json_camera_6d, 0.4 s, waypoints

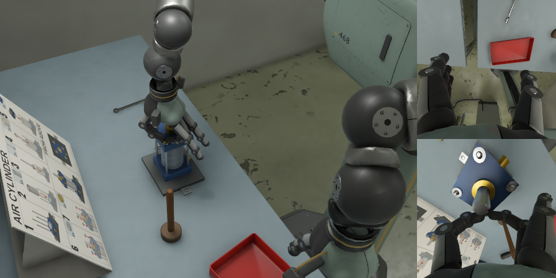R -101 4 1160, -3 69 72, 95 24 -19, 5, tips 0 -12 129, 23 92 138, 0 11 131, -23 92 137. L 170 218 711, -3 69 72, -47 -65 60, 126, tips 0 76 145, 23 -74 147, 0 -74 147, -23 -74 147. Base. Camera 996, 4 -69 -72
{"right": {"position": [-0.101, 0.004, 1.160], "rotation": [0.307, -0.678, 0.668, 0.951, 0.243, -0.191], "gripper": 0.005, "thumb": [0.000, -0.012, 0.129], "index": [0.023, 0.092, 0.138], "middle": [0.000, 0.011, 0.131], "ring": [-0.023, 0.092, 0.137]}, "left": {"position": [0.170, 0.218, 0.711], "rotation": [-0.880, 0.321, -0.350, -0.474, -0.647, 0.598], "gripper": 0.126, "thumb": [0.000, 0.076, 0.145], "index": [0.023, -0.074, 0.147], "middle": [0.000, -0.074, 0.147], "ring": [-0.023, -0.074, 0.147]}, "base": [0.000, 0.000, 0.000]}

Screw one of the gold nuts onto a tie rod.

{"right": {"position": [-0.101, 0.005, 1.160], "rotation": [0.890, -0.306, 0.338, 0.455, 0.651, -0.607], "gripper": 0.000, "thumb": [0.000, -0.005, 0.125], "index": [0.023, 0.090, 0.139], "middle": [0.000, -0.002, 0.124], "ring": [-0.023, 0.082, 0.143]}, "left": {"position": [0.170, 0.218, 0.711], "rotation": [-0.880, 0.321, -0.350, -0.474, -0.647, 0.597], "gripper": 0.126, "thumb": [0.000, 0.076, 0.145], "index": [0.023, -0.074, 0.147], "middle": [0.000, -0.074, 0.147], "ring": [-0.023, -0.074, 0.147]}, "base": [0.000, 0.000, 0.000]}
